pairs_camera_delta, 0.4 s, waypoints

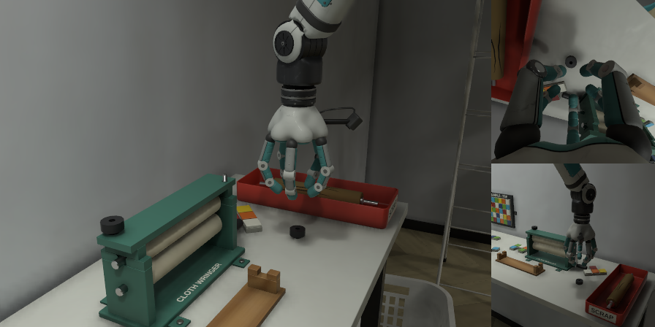R 91 40 841, 1 95 31, -80 19 -57, 47, tips 0 -31 147, 30 -10 146, 18 25 147, -19 26 146, -30 -10 147. Camera 409, 0 -95 -32

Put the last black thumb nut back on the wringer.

position x=+6 y=+72 z=+28 rotation rx=+0.6 ry=-4.4 rz=-1.0 grip=+1 thumb thumb_x=+0 thumb_y=+0 thumb_z=+0 index index_x=-1 index_y=+0 index_z=+0 middle middle_x=+0 middle_y=+0 middle_z=+0 ring ring_x=+1 ring_y=+0 ring_z=+0 little little_x=-1 little_y=+0 little_z=+0
